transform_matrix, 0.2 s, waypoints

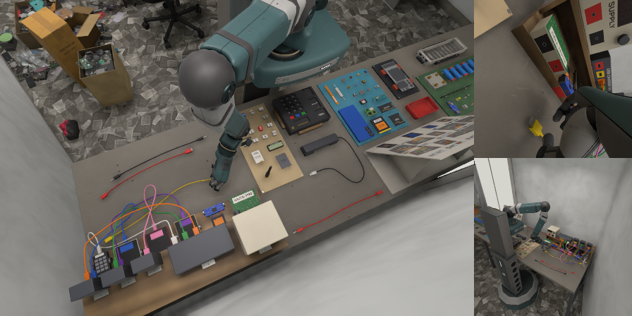R 246 -309 825, -20 -46 -86, 92 -39 0, 13, tips 18 27 107, 17 67 108, 7 43 74. Base. Camera 520 -355 1690, -33 18 -93, 40 92 3
matrix: 0.341 0.919 -0.198 0.246 0.795 -0.394 -0.462 -0.309 -0.502 0.000 -0.865 0.825; gripper: 0.013; thumb: 0.018 0.027 0.107; index: 0.017 0.067 0.108; middle: 0.007 0.043 0.074
base: 0.000 0.000 0.000

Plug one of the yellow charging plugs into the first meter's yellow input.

matrix: 0.320 0.926 -0.202 0.243 0.786 -0.378 -0.489 -0.308 -0.529 -0.002 -0.849 0.808
